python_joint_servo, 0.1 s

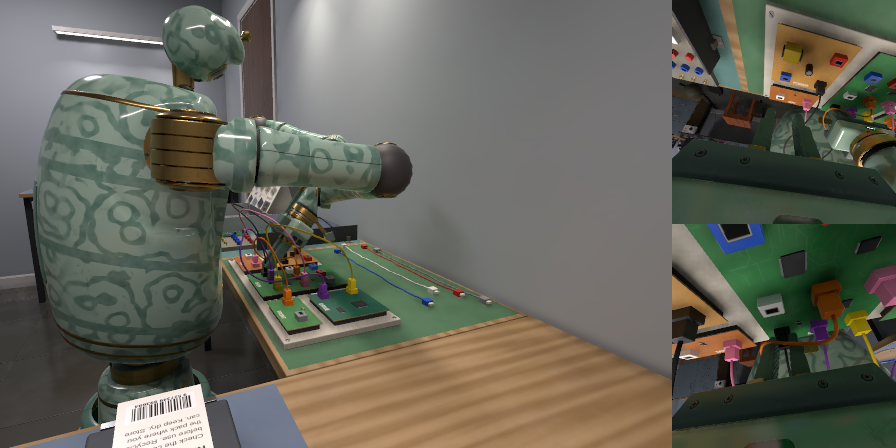R joints 98 6 -103 102 -85 91 60, 274 32 852, -63 -1 -78, 1 -100 0, 15. L joints 117 39 -109 104 -89 119 20, 381 182 948, -61 0 -79, 0 -100 0, 25. Torso joints 236. Base. Camera 48 -824 1121, 41 89 -20, 91 -42 1
right.servo_j([1.706, 0.113, -1.804, 1.779, -1.481, 1.588, 1.047])
right.gripper.move(0.015)
left.servo_j([2.045, 0.684, -1.911, 1.819, -1.548, 2.074, 0.350])
left.gripper.move(0.025)
torso.move(0.236)
base.move(0.000, 0.000, 0.000)

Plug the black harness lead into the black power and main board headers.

right.servo_j([1.702, 0.110, -1.812, 1.786, -1.498, 1.571, 1.067])
right.gripper.move(0.000)
left.servo_j([2.048, 0.685, -1.910, 1.818, -1.548, 2.077, 0.348])
